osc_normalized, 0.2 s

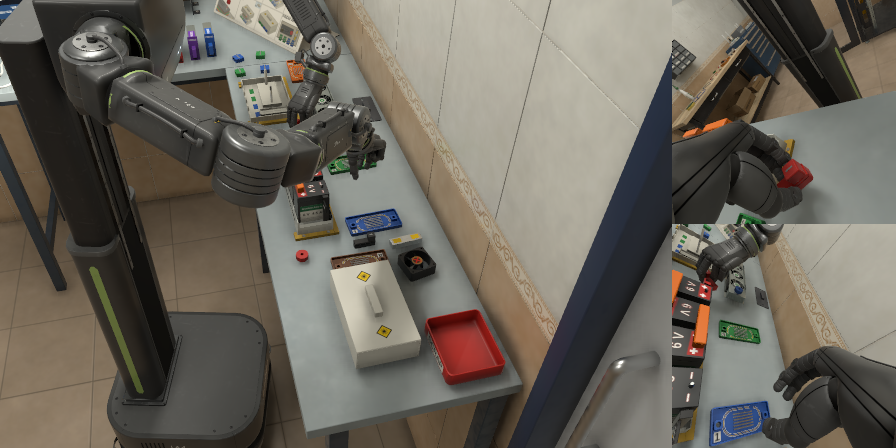R 484 -48 1077, 0 0 -100, 43 90 0, 27, tips 12 20 104, 20 59 105, 5 59 105, -8 33 55, -17 32 50. L 338 258 965, 0 0 -100, 55 84 0, 12, tips 12 -27 104, 20 -51 105, 5 -51 105, -8 -35 49, -18 -34 45. Base. Camera 452 -1049 1886, -1 72 -69, 100 2 1

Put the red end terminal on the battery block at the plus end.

[0.000, 0.000, 0.000, 0.000, 0.000, 0.000, 0.34, 0.000, 0.000, 0.000, 0.000, 0.000, 0.000, 0.000, 0.000, 0.000, 0.000, 0.000, 0.000, 0.000, 0.000, 0.000, 0.000, 0.000, 0.000, 0.000, 0.000, 0.000, 1.00, 0.001, -0.024, -0.008, 0.002, 0.010, -0.003, 0.000, 0.010, -0.004, 0.000, -0.001, 0.007, 0.000, 0.000, 0.000, 0.000, 0.000, 0.000]
